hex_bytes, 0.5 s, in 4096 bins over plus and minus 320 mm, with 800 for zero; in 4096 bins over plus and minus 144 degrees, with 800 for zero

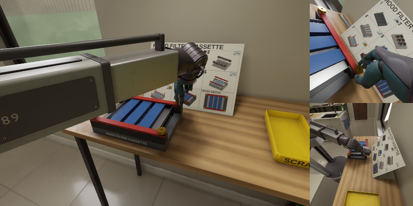R 81 342 598, 0 100 -1, -4 1 100, 30, tips 15 26 122, 24 71 123, 6 70 122, -8 28 67, -17 31 58. Base. Camera 425, -3 50 86, 100 6 0

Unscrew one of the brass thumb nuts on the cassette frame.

8068017F57FC802B2FA5C8007F980080080080080080B8077FA80F8368037FB836800800800
